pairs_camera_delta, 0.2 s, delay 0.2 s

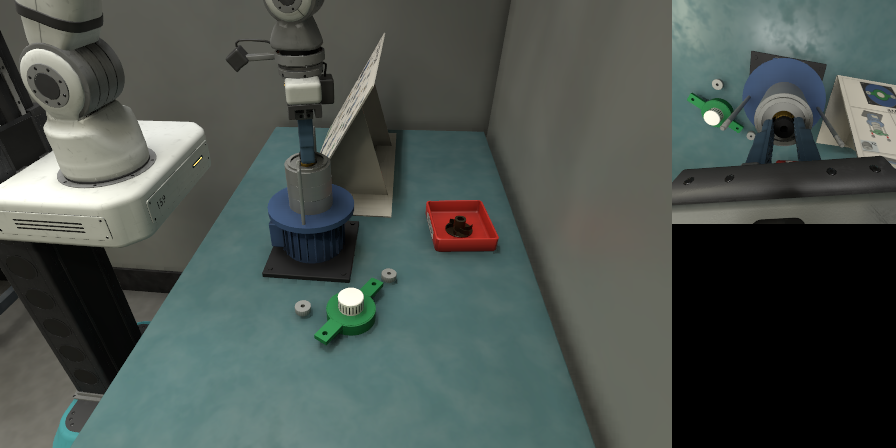R -46 -116 679, 3 82 57, -12 -56 82, 23. Base. Camera 491, -3 -82 -57

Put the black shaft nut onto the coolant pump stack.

position x=+0 y=+1 z=+1 rotation rx=+1.8 ry=+43.8 rz=+30.4 grip=-23 | base forward=+0 left=+0 turn_left=+0.0
